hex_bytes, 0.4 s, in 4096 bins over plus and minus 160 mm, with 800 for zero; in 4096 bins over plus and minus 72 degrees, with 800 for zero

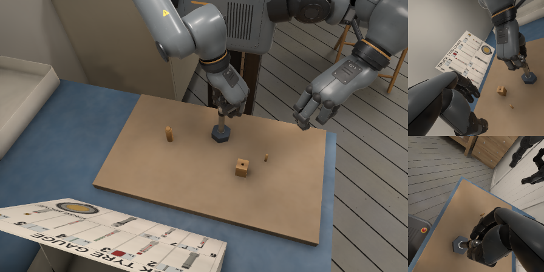R 31 570 505, -28 95 17, 82 32 -48, 16, tips 16 31 124, 25 63 125, 6 64 125, -14 42 57. L 214 490 402, -4 100 -2, 85 5 52, 44, tips 17 -16 124, 26 -77 125, 6 -77 125, -13 -40 67. Camera 726, -2 81 58, 100 3 0

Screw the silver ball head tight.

8047EF80680D77967DBFD7FF7A680680284980380084A8037FF7FE811800800800800800800892800800800800800800800800800800800800
